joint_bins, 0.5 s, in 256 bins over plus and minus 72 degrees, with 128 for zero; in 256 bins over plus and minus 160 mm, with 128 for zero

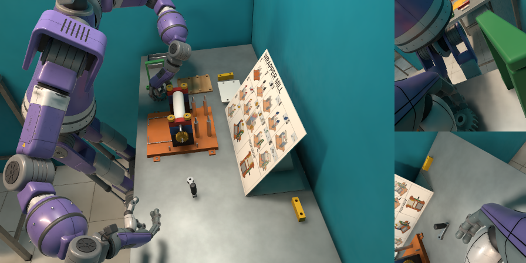R joints -14 41 58 78 106 -99 32, 216 -485 132, 17 97 -16, 63 -23 -74, 50, tips 15 14 124, 23 80 125, 7 80 125, -10 40 66. L joints 93 45 -111 114 102 -67 -98, 253 127 23, 0 2 -100, 94 34 1, 29, tips 17 -23 124, 26 -68 125, 5 -67 125, -10 -43 56. Torso joints 467. Base. Camera 368 -956 878, 1 70 -71, 99 -9 -7

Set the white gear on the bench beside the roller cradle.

128 128 128 128 128 128 128 133 128 128 128 128 128 128 128 128 128 128 128 128 127 126 128 125 128 128 128 37 128 128 128 128 128 128 128 128 128 128 128 128 128 128 128 128
